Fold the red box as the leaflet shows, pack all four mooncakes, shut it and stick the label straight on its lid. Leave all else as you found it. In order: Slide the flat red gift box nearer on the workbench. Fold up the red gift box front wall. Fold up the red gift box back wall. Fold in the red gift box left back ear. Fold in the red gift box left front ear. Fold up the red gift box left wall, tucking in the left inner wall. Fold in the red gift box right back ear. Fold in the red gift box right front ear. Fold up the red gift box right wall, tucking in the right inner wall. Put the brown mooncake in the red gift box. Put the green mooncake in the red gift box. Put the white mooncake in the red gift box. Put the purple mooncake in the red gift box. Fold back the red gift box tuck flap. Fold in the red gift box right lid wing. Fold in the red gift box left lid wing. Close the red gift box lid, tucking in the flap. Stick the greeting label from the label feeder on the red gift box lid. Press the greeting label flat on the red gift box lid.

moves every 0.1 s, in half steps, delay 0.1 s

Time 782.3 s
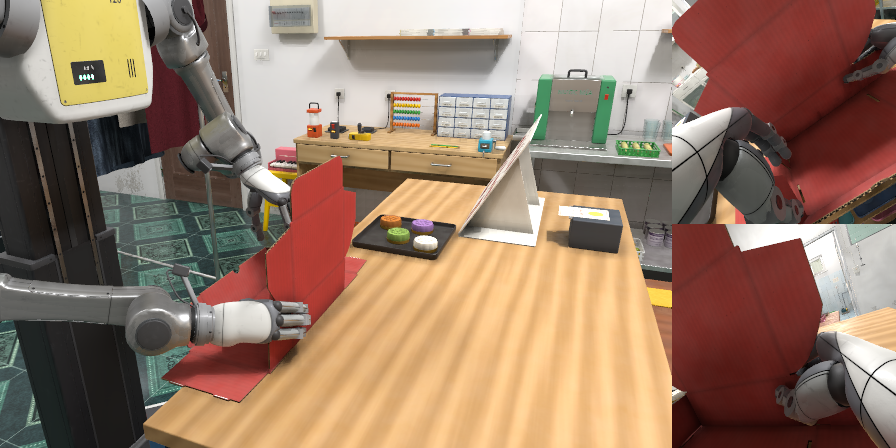C521 R480616446550546573586474457000t521560627i524573635m507569635r488566631e350576411 L467601499501600500408501539050t513482634i525416635m507417635r489416632e434578593

R491516505t501515491 L494498559474494504500t499508500i500493500m500492500r500492500e456474599
Rt501515491 L490502583465490504500t499509500i500491500m500491500r500491500e434458635
Rt501515491 L490504587462490503500
Rt501515491 L489510585460490502500
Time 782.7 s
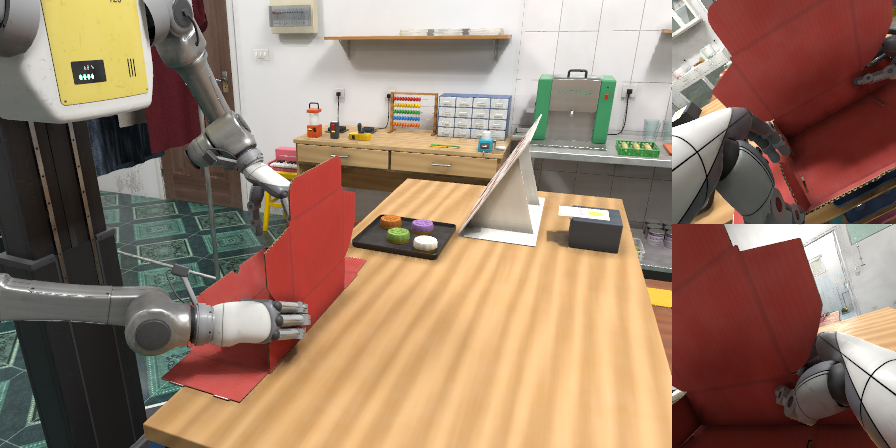C521 R480616446550546573586474457000t521560627i524573635m507569635r488566631e350576411 L466601509498599485407504535064t512489634i525409635m507409635r489408632e426573610

Rt501515491 L489516580462490503500
Rt501515491 L488526578462490503500
Rt501515491 L488534576460490502500
Rt501515491 L487542575461490505500
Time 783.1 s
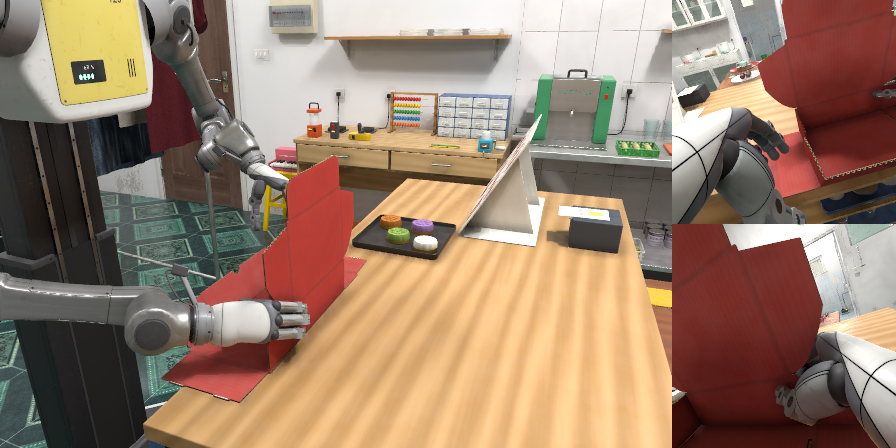C521 R479616446551546573586474457000t521560627i524573635m507569635r488566631e350576411 L464604524498591458404510527070t512492634i525406635m507406635r489406632e406560633

Rt501515491 L486548571461488505500
Rt501515491 L487558564462488503500
Rt501515491 L486564557462488503500
Rt501515491 L486570551462488503500
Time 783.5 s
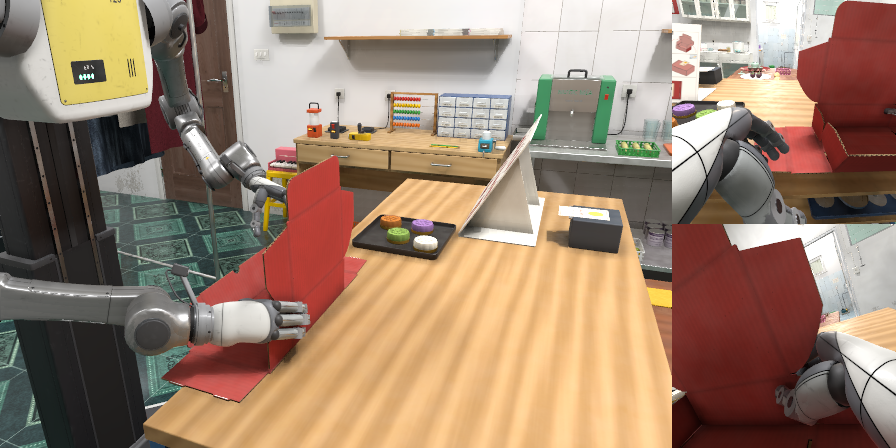C521 R479616446551546573586474457000t521560627i524573635m507569635r488566631e350576411 L461613538499575434402513517070t512492634i525406635m507406635r489406632e381554636

R494516504t501515491 L489574545463490504500
Rt501515491 L495572526472492503500
Rt501515491 L505568502
Rt501515491 L519560482
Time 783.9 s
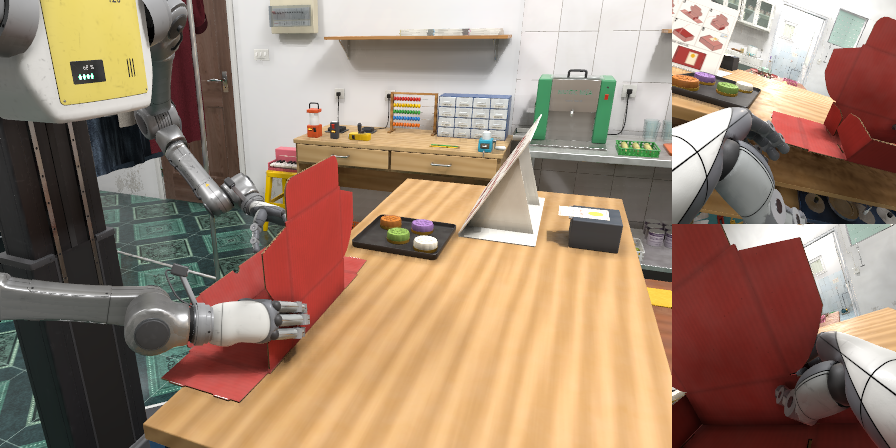C521 R479616446551546573586474457000t521560627i524573635m507570635r488567631e350576412 L459628546502556417401514507070t512492634i525406635m507406635r489406632e370560626

Rt501515491 L533546471
Rt501515491 L546528466
Rt501515491 L554510462
Rt501515491 L541482472
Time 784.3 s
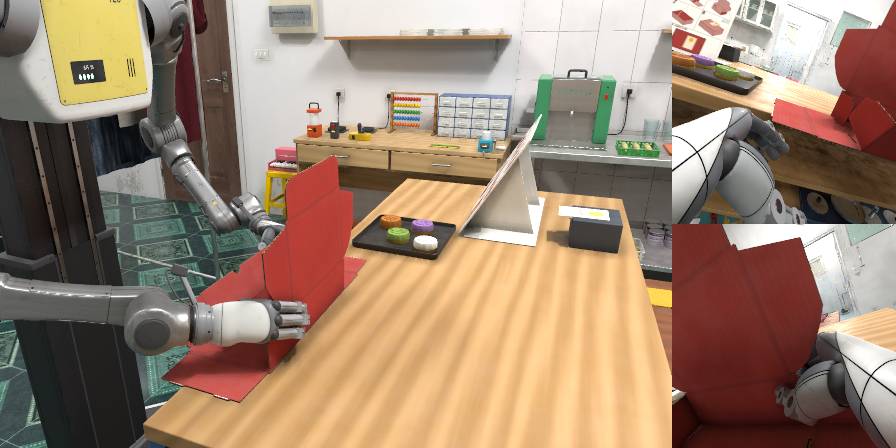C521 R479616446551546573586474457000t521560627i524573635m507569635r488566631e350576412 L466638541503555416401514506070t512492634i525406635m507406635r489406632e377568618

Rt501515491 L516454488
Rt501515491 L500432496505500493500
Rt501515491 L497424492510502487500
Rt501515491 L498424479514504482500
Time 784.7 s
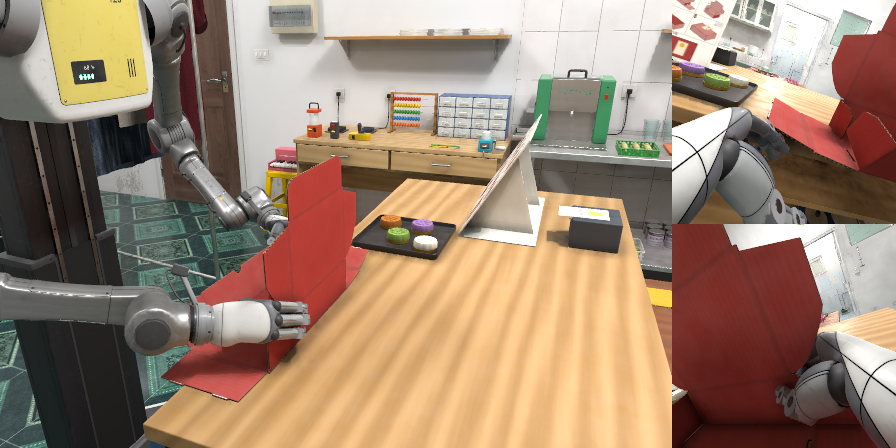C521 R479616446551546573586474456000t521560627i524573635m507569635r488566631e350576412 L471630537504556418401515506069t512492634i525407635m507406635r489406632e379568620

Rt501515491 L496428470519506478500
Rt501515491 L494434460519506476500
Rt501515491 L490442452519506476500
Rt501515491 L490450443519506476500
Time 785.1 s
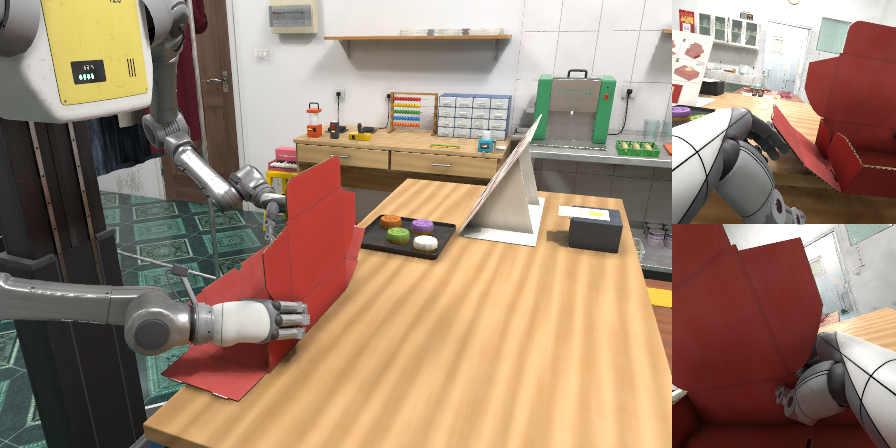C521 R479616446551546573586474456000t521560627i524573635m507569635r488566631e350576412 L470615532510566425405528512069t512492634i525407635m507406635r489406632e376565622

Rt501515491 L489460436520506474500e496520470
Rt501516491 L487470431520506474500
Rt501516491 L487480431520506474500i501498500
Rt501515491 L487488444516500479500
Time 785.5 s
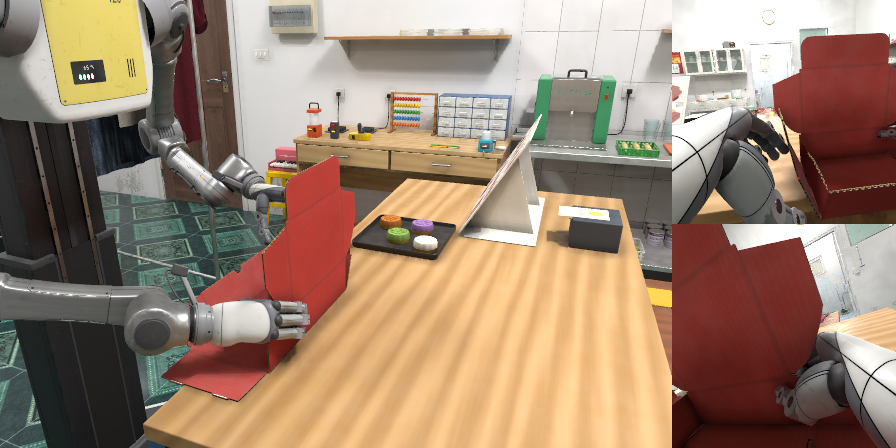C521 R479616446551546573586474456000t521560627i524573635m507569635r488566631e350576412 L468607519520574436412543521069t512492634i525407635m507406635r489406632e374569616

Rt501516490 L487494464512492483500
Rt501516490 L487498475508488486500
Rt501515491 L488500477508488486500
Rt501515491 L495500472511496485500
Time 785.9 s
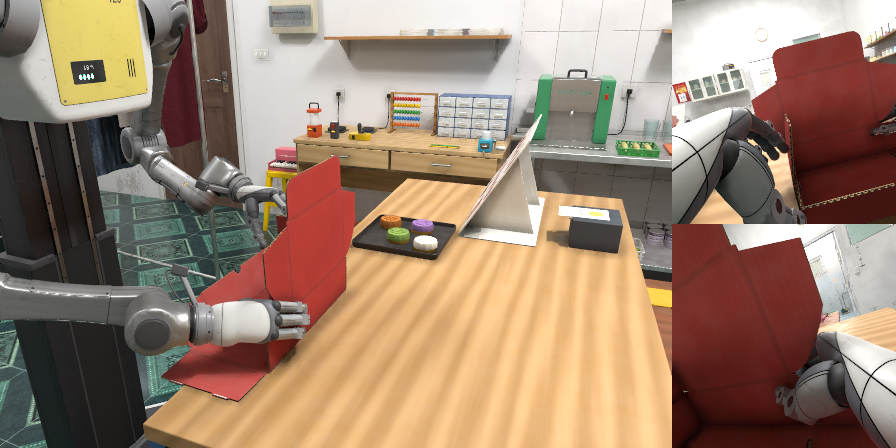C521 R479616446551546573586474457000t521560628i524573635m507570635r488566631e350576412 L467605511533576445418552522070t512492634i525406635m507406635r489406632e365573600

Rt501515491 L506500466514506482500i501500500
Rt501515491 L513502466515514487500
Rt501515491 L511504474513516495500t500498500i501501500m500501500r500502500
Rt501515491 L510504483513518499500t500493500i500504500m500502500r500505500
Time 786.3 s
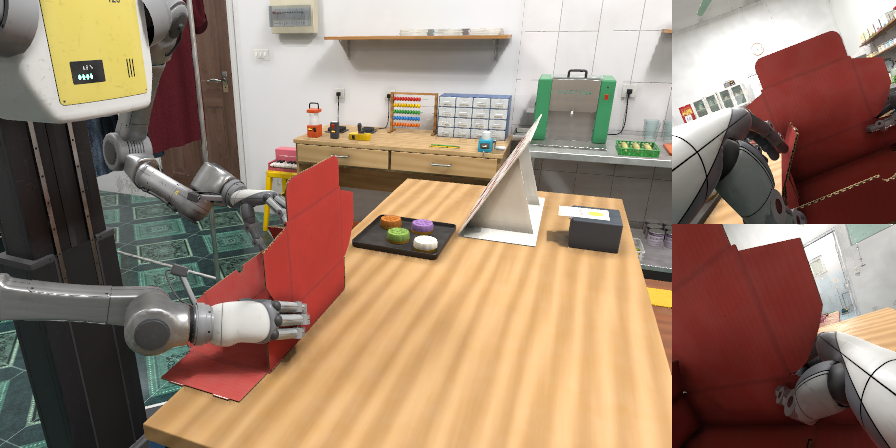C521 R479616446551546573586474457000t521560628i524573635m507570635r488566631e350576412 L467605505541577451424559529071t511493634i525405635m507406635r489406632e362575591

Rt501515491 L509504484513518499500t500490500i500506500m500503500r500505500
Rt501515491 L505506485513518499500t500492500i500504500
Rt501515491 L500508485514520502500t500494500i500503500m500503500r500504500
Rt501515491 L499508487518520504500t500497500i501502500r500504500
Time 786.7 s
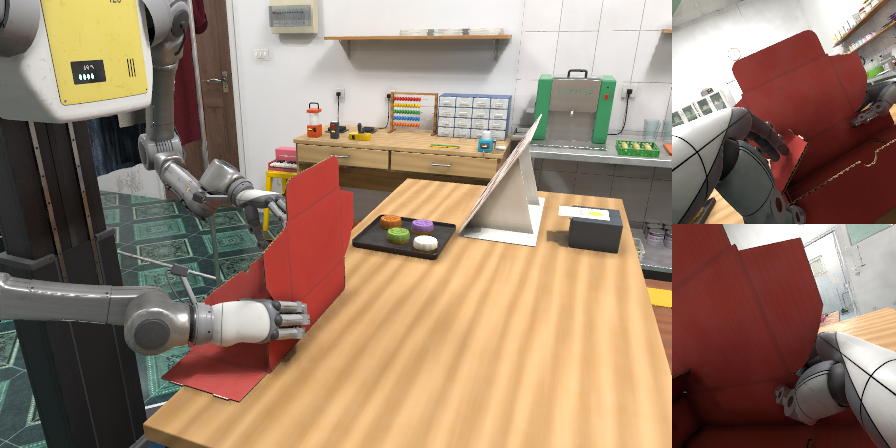C521 R479616446551546573586474457000t521560628i524573635m507570635r488566631e350576411 L469606501537581455429556543063t512489634i524410635m507409635r489411632e380577603

Rt501515491 L499508488518520504500t500498500i501501500e615488551
Rt501515491 L500508491512514503500t500499500
Rt501515491 L501506498505508502500m500499500
Rt501515491 L500502500t500499500
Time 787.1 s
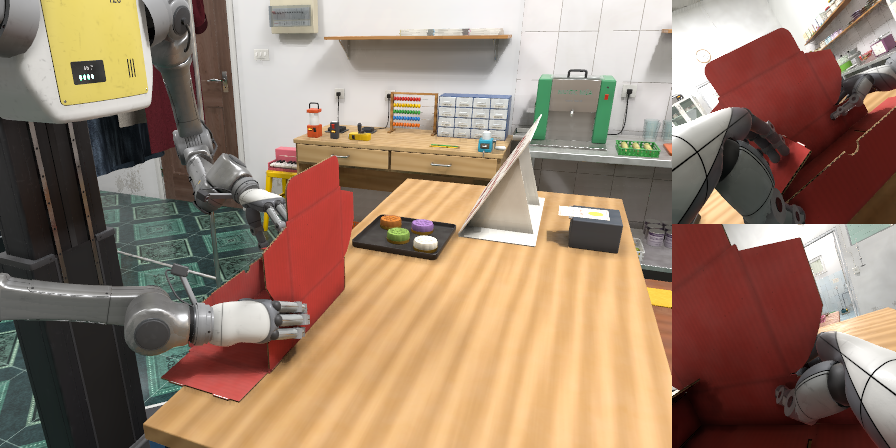C521 R479616446551546573586474457000t521560628i524573635m507569635r488566631e350576411 L468608499530586460435549557062t512488634i524410635m507411635r489414632e399576612

Rt501515491 Lt500500499
Rt501515491 Li501500500
Rt501515491 L501504498507504503500
Rt501515491 L502506496515512505500
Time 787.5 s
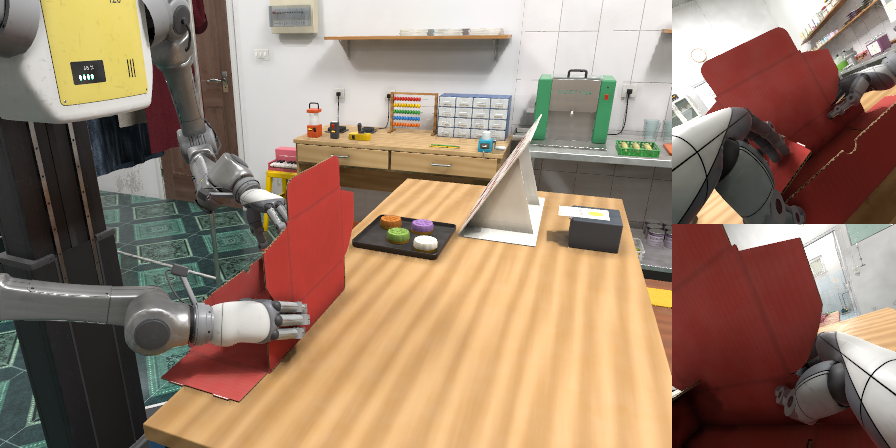C521 R479616446551546573586474457000t521560628i524573635m507569635r488566631e350576411 L468608499529587460435549559063t512489633i525410635m507410635r489414632e401575613

Rt501515491 L502510496521516507500t500499501i500502500m500502500r500502500
Rt501515491 L503510497524516506500
Rt501515491 L501510498522520505500
Rt501515491 L498510504521526503500
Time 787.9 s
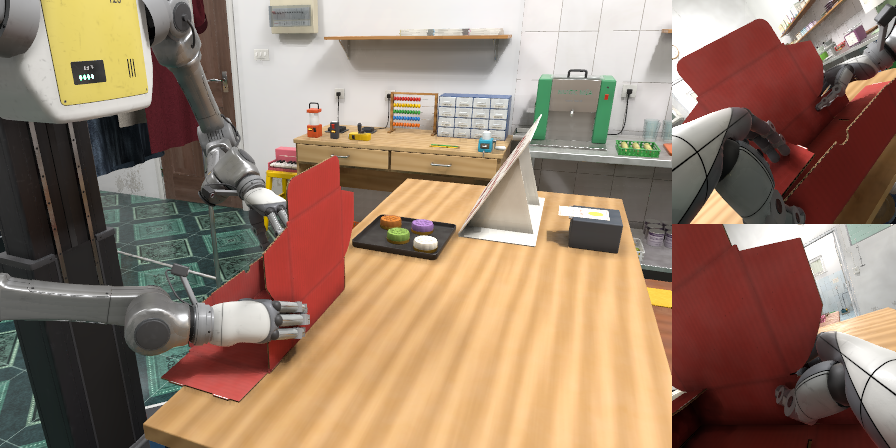C521 R479616446551546573586474457000t521560628i524573635m507569635r488566631e350576411 L468610499523592469440538570063t512489634i525411635m507410635r489416632e418572616

Rt501515491 L499510508519530502500
Rt501515491 L498510510517530501500
Rt501515491 L498508510513530501500
Rt501515491 L499506508508528501500
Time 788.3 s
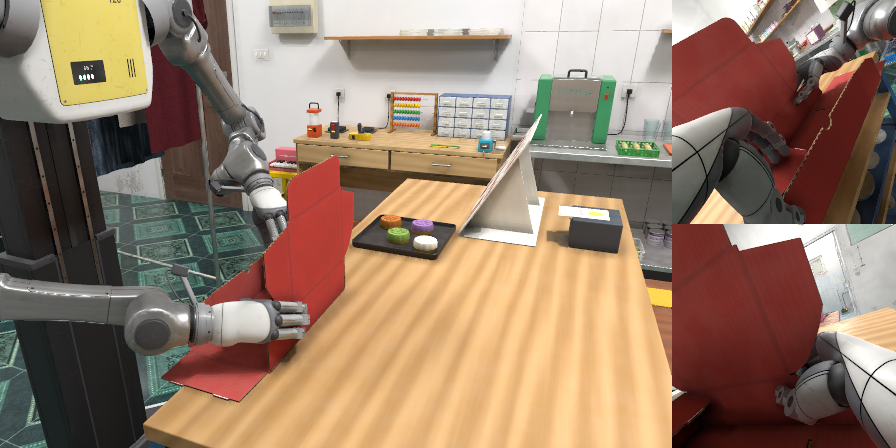C521 R479616446551546573586474457000t521560628i524573635m507569635r488566631e350576411 L468612500517596478455527585061t512489634i525411635m507412635r488415632e436565619

Rt501515491 L499506508506528501500
Rt501515491 L499506506506528501500
Rt501515491 L501506507506526501500
Rt501515491 L502508505506526501500
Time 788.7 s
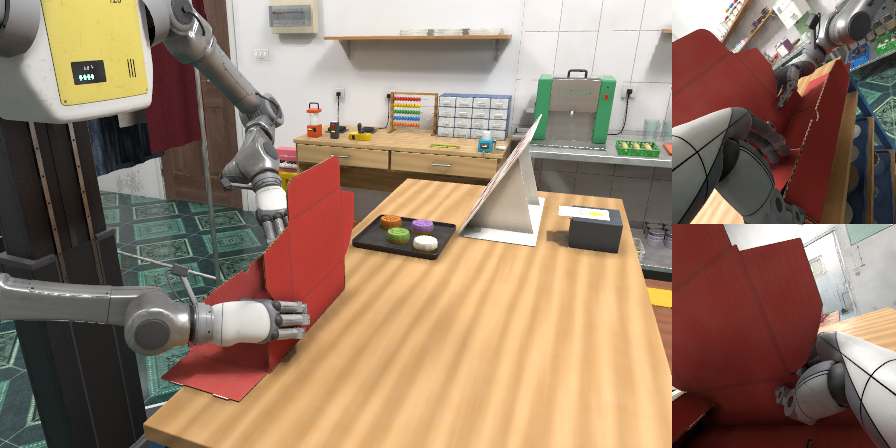C521 R479616446551546573586474457000t521560628i524573635m507569635r488566631e350576411 L467613502514597480474523594061t512489634i525411635m507412635r488415632e448556621

Rt501515491 L519510495508518501500m500499500r500501500
Rt501515491 L543512482509508504500i500501500m500501500e571466463
Rt501515491 L550510481508508506500t500498500r500497500e572464460
Rt501515491 L539510486507514505500t500494499i500504500m500502500r500498500e566458468
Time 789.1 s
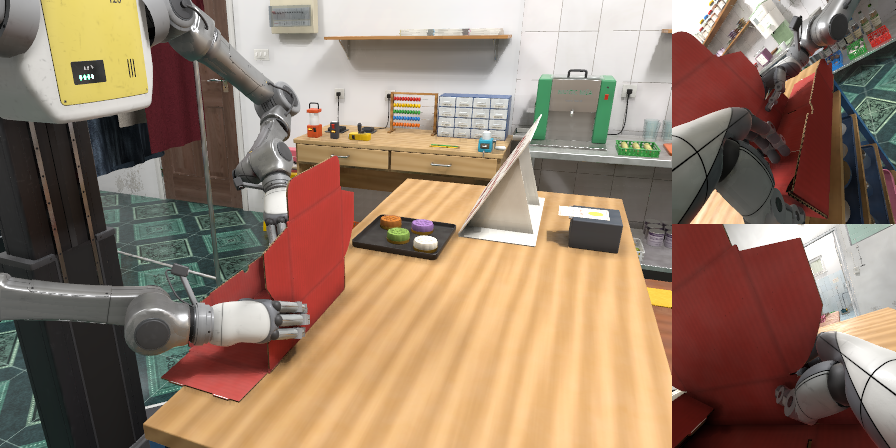C521 R479616446551546573586474457000t521560628i524573635m507570635r488566631e350576412 L471614500512598484486518597061t512488634i525411635m507412635r489414631e460549618

Rt501515491 L528508491506518507500t500492499i500504500m500502500r500501500e563454471
Rt501515491 L526506492504520506500t500499500i500501500m499500500r499500500e562450468
Rt501515491 L523506493504524506500i500502500
Rt501515491 L515504496502532505500t500493500i500504500m499502500r500501500
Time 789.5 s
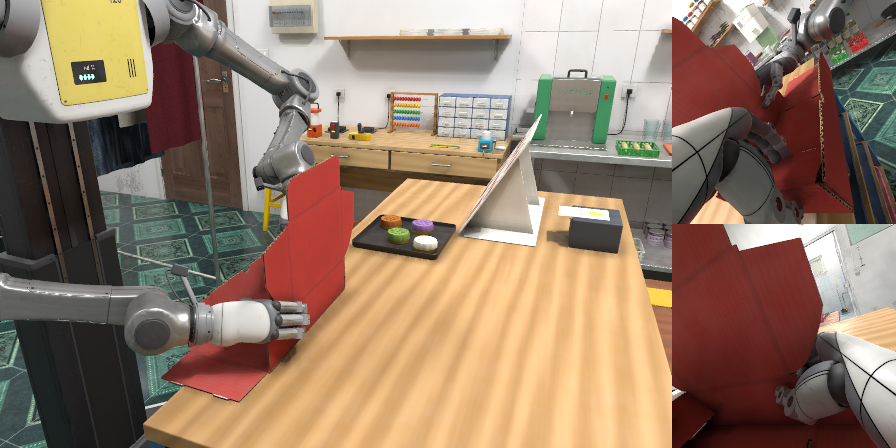C521 R479616446551546573586474457000t521560628i524573635m507569635r488566631e350576412 L478616498507599486498514599054t513483634i525415635m507412635r489413631e473539611

Rt501515491 L512504497502536505500t500492499m500503500r500501500
Rt501515491 L510504498503538508500t500493499
Rt501515491 L511502496503538508500t500494499i500504500m500504500r500501500
Rt501515491 L511502496502536505500t500495500
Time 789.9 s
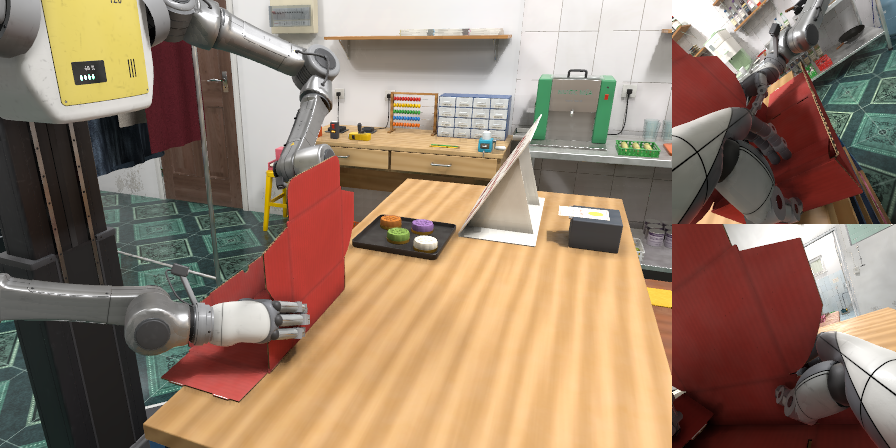C521 R479616446551546573586474457000t521560628i524573635m507569635r488566631e350576412 L481617497500599487522513597048t514480634i525417635m506413635r489413631e488523600

Rt501515491 L509504500505526502500t500495500i499505500
Rt501515491 L505508502512512499500t500495500r500501500
Rt501515491 L503510503515504496500t500495499i499506499m500503499
Rt501515491 L501512503516500494500t500496499i500506499m500503500
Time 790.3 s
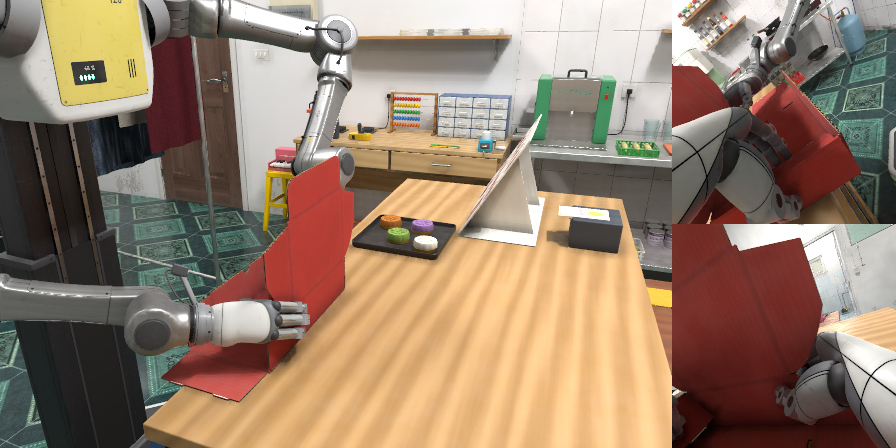C521 R479616446551546573586474457000t521560628i524573635m507569635r488566631e349576412 L482618497497600491539510591043t514477634i525418636m506416635r489414631e498508584

Rt501515491 L501512503516500494500t499497500i500506499r500501500
Rt501515491 L499510502518500493500t499498500
Rt501515491 L499510502521500492500t500497500m500502500r500501500
Rt501515491 L499510502522500490500t500497500i500503500m500502500r500501500
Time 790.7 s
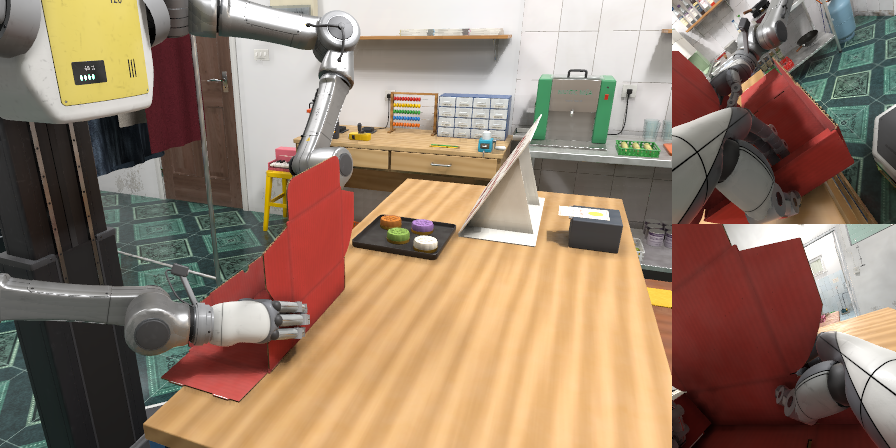C521 R479616446551546573586474457000t521560628i524573635m507569635r488566631e349576412 L483620498501600503540497592036t515473633i525423635m506419635r489415631e500506578

Rt501515491 L499506502514500493500t500497500m500502500
Rt501515491 L497502501506500496500t500497500i500503500m500502500r500501500
Rt501515491 Li500503500m500502500
Rt501515491 L499500502t500497500i500504500m500503500r500501500
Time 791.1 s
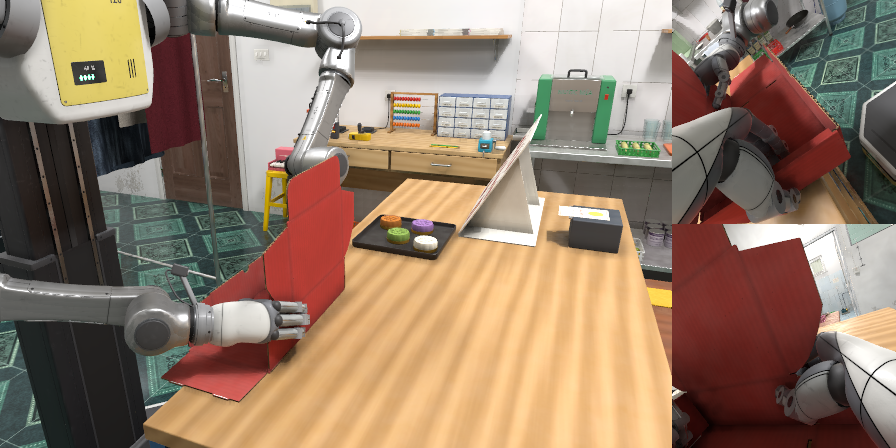C521 R479616446551546573586474457000t521560628i524573635m507569635r488566631e349576412 L483622499506599513539486591030t515470633i525425635m506422635r489416631e501504573

Rt501515491
Rt501515491 Lt500496499i499505500m500503500r500501500
Rt501515491 L499500502495502498500t500494498i499506499m500503499r500502500
Rt501515491 L501502503492502494500t500492498i499506499m500503499
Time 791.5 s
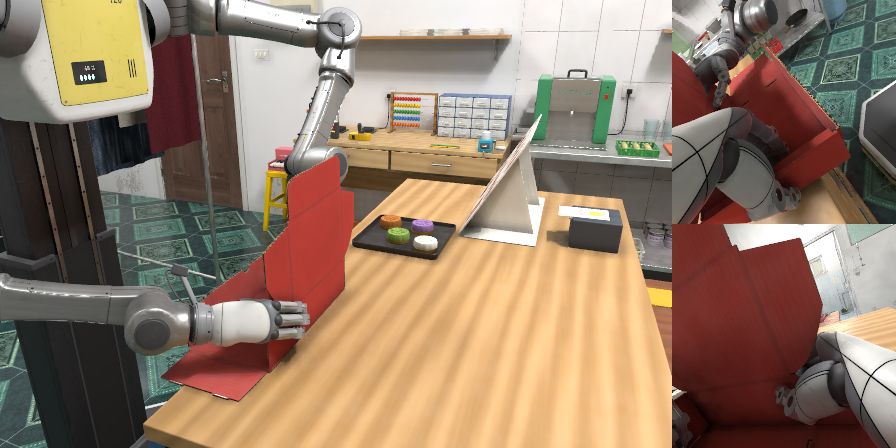C521 R479616446551546573586474457000t521560628i524573635m507569635r488566631e349576412 L483622499506599513539486591027t515469634i525426635m506425635r489417631e501504573

Rt501515491 L501502503492502494500t500491498i500506499r500502500
Rt501515491 L501500503490500493500t500490498i500507499m500502500r500502500
Rt501515491 L503500503485500495500t500489497i499508498m500502500r500502500
Rt501515491 L502500505479500497500t501488497i499509498m500503500r500502499
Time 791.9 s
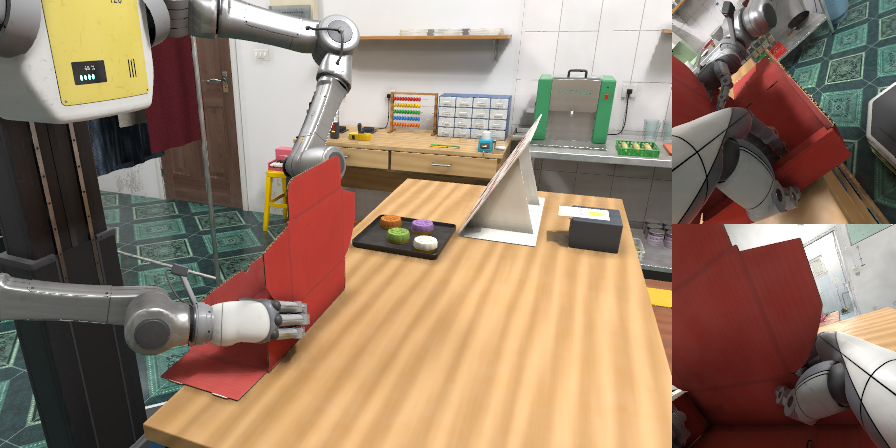C521 R479616446551546573586474457000t521560628i524573635m507569635r488566631e349576412 L484622499510599507540490591025t516468633i525427636m506427634r489419631e499509581

Rt501515491 L503500508477500498500t501487496i499510497m500504499r500503499
Rt501515491 L503500508475500498500t501486496i499511497
Rt501515491 L503500508469500497500t501486496i498512497m500504499
Rt501515491 L501500507468498493500t500486496i498512497m500504499r500501500
